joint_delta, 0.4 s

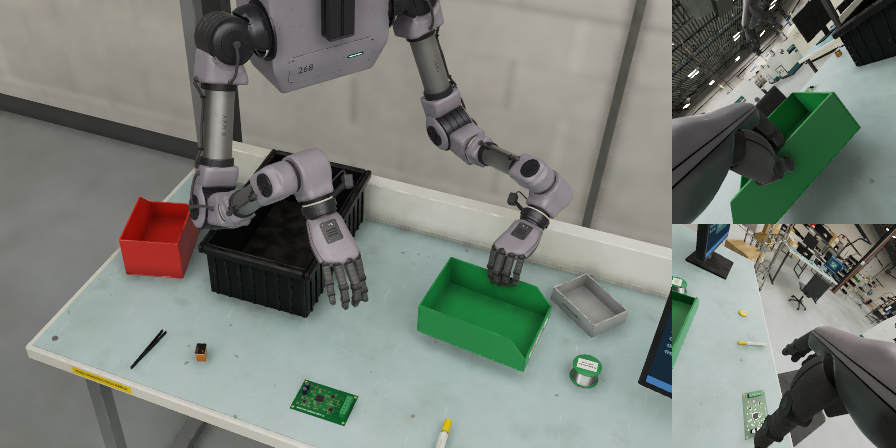R joints 14 17 124 -164 99 -170, 478 -203 283, 0 1 -100, 100 0 0, 96, tips 15 -12 123, 26 105 124, 5 106 125, -16 106 122, -40 102 103. L joints 11 12 94 64 -82 -73, 492 182 115, 16 -28 -94, -24 92 -32, 0, tips 15 -42 123, 21 -56 125, 5 -52 125, -11 -49 122, -29 -50 109. Torso joints 620. Base. Camera 1465 -788 1370, -67 38 -64, 50 87 0

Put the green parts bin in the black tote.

R499499501499500500500 L470570690519503695501t507461475i498524487m500513492r501508496l499502499 B500500500
